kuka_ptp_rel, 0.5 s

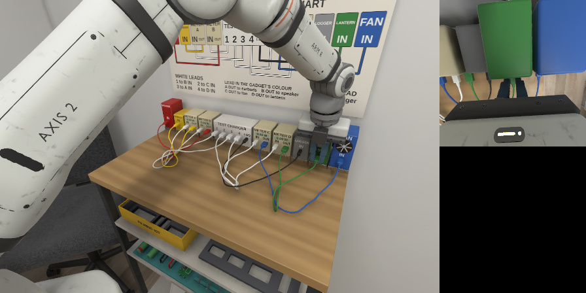R joints 66 47 76 5 49 -26, 352 -616 50, 12 -11 -99, -67 -74 0, 12. Torso joints 426. Base. Camera -108 -260 398, 85 -16 -50, -21 -98 -5

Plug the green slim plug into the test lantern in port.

PTP_REL {A1 -0.07, A2 0.61, A3 -1.38, A4 -0.07, A5 0.77, A6 0.17}
GRIP(2.1)
